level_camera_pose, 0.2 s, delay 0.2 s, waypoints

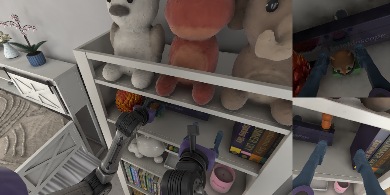R 157 423 331, 50 21 84, 86 0 -52, 58. L 5 515 562, 46 36 81, 87 0 -50, 55. Camera 568, -4 64 77, 100 7 0
R539606333550521584586500448058 L501629391546536581587500450055

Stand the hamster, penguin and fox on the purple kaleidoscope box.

R539606333551520584585500448057 L501629391546536581587500450031
